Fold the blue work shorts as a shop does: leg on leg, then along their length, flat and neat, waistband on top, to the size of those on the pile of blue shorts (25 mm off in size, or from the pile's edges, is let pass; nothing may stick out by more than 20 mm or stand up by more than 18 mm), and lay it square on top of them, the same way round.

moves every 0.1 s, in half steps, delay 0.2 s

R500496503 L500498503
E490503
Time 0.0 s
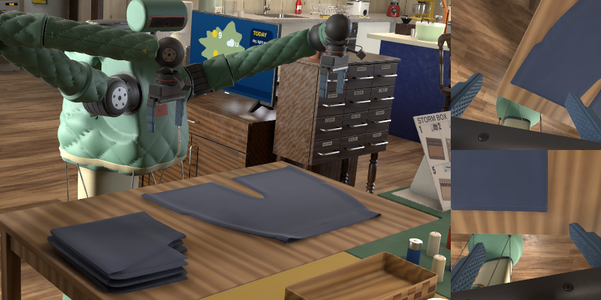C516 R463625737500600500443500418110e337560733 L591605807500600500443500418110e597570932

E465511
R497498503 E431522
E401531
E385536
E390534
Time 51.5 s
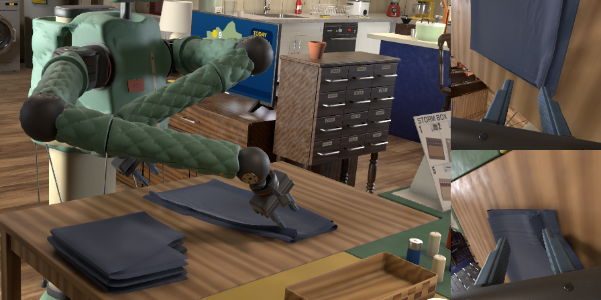C516 R550661666550575543443566451044e398598652 L456661728550575544443566451034e523570771

R509500511485500517495 L506502511485500517495
R510498510485500517500 L504502512485500517500
R510498510485500517495 L504502512487500515495
R510500513487500515500e550482509 L507504512487500515500
R511502514487500513495e551480510 L511506514488500514495
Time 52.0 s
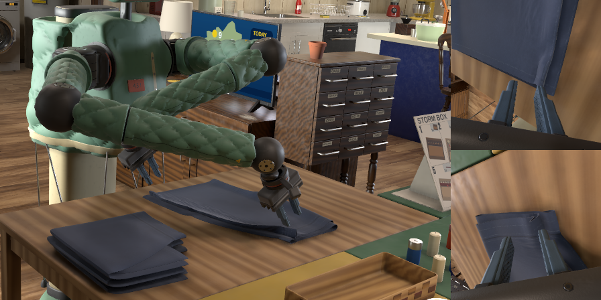C516 R553662668537587533434550443029e409591654 L457662731537587532434549443019e537572780

R514504514487498513500e553486512 L514506517487498513500
R514510514487500515495 L514510517487498513496
R514508514488500514500 L511506514488500514500
R511512514487500513495 L508512514490500513497
R507514509487500513500 L507512509488500514500
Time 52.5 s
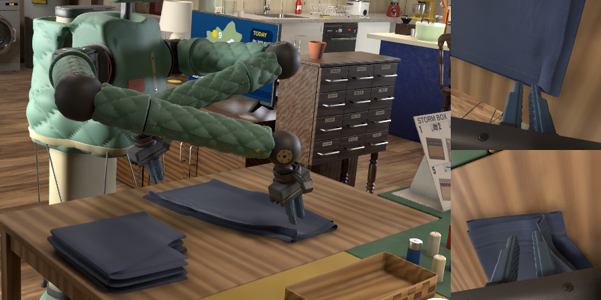C516 R557664671525594522429533438019e420585656 L461665734525594522429534438010e548576789

R505512506488500514496 L503512508488500514497
R498518501488500514500 L500518503489500511500
R494522499487500513497 L496522501489500511500
R491522495489500511500 L493522498489500511500
R491518495489500511497 L492520496489500511500
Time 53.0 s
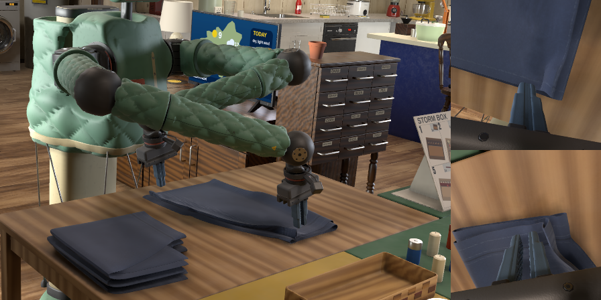C516 R558668672514598513426519435010e427583659 L462669735514598513426519435000e555581795

R487510493490500510500e529498511 L491514495490500510500
R484504490492500509500 L488506491490500510500
R480500485493500508500 L483502488492500509500
R479498486495500507500 L482500486495500507500
R481498489497500505500 L484500490497500505500
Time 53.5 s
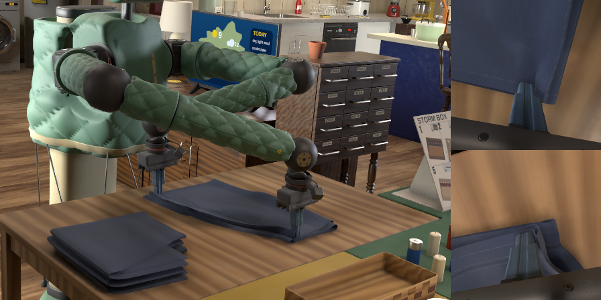C516 R555673670504600504425506434000e431580660 L460674734504600504425506434000e559588799

R487498493497500505500 L488498494
R495496497497500502500 L493496498497500502500
L497496500498500501500
R500496503
L500498503
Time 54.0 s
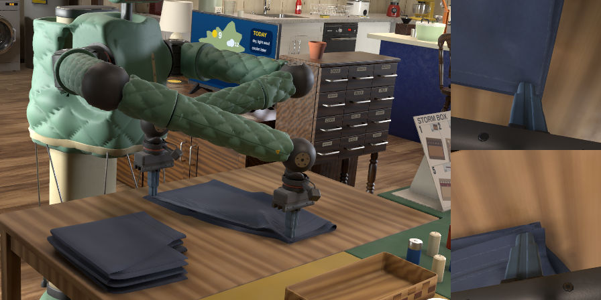C516 R552674667500600500425500434000e431580660 L457674731500600500425500434000e558591798

hold
R498498501 L498500501
R498502501 L498502501
R498504501 L497504502
R500506503 L498504501
R500506503 L497504500
